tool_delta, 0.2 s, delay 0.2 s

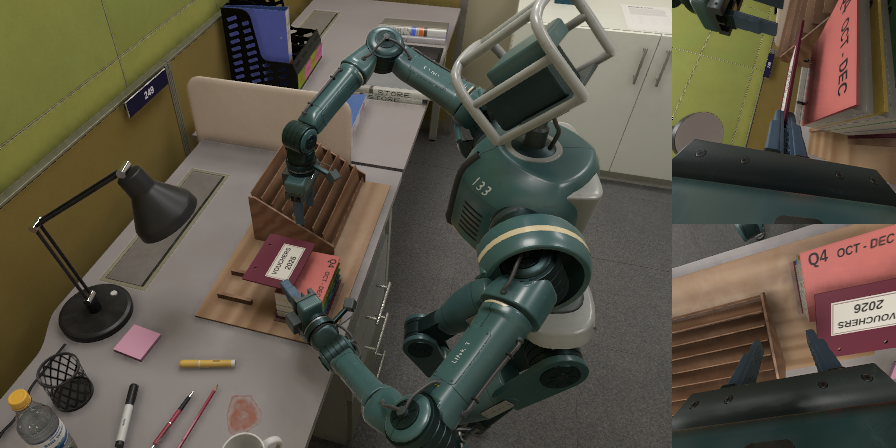R -90 866 1014, 0 100 0, -30 0 -95, 60. L -125 918 813, -54 0 84, 1 100 0, 3. Base. Camera 1047, -1 67 74, 100 2 0

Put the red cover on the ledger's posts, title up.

R500500500 L549507456501493500497 B500500500
